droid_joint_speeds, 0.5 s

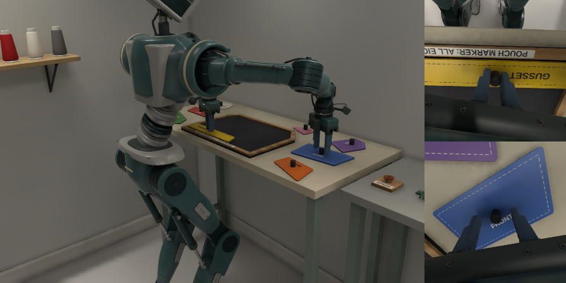R joints 95 73 -115 103 -93 69 -135, 412 -396 31, 0 1 -100, -27 -96 -1, 52. L joints 94 20 -116 133 -104 69 102, 250 57 38, 0 0 -100, 21 98 0, 17. Torso joints 389. Base. Camera -720 -1245 575, 56 75 -35, 79 -61 -4

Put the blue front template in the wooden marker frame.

[-0.02, -0.01, -0.01, -0.01, -0.01, -0.03, 0.00, 0.90, -0.01, 0.00, -0.05, 0.01, -0.05, -0.03, 0.03, 0.90, -0.001, 0.000, 0.000, 0.000]
